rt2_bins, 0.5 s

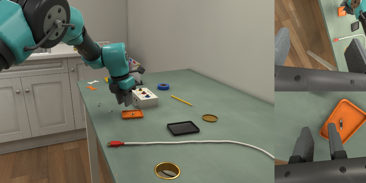R 768 9 51, 19 0 -98, 5 -100 1, 27. L 407 198 348, 67 -4 -74, 47 -75 47, 94. Camera 203 -594 394, 68 65 -35, 69 -73 -1

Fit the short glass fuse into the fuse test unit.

0 117 163 113 127 163 140 175 128 128 128 128 128 128 0
